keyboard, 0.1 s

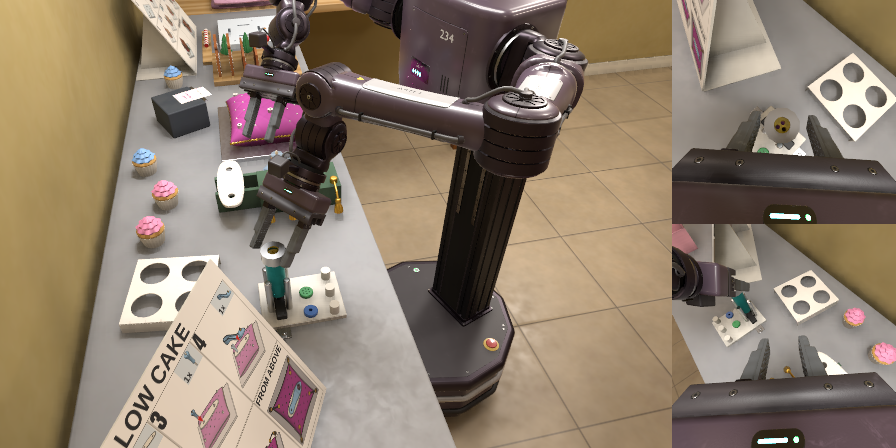R -149 510 832, -27 68 -68, -93 0 37, 36. L -112 597 606, -41 79 -47, -78 -4 62, 58. Base. Camera 740, -1 66 75, 100 1 0

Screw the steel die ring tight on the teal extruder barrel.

L> i2 q7 l1
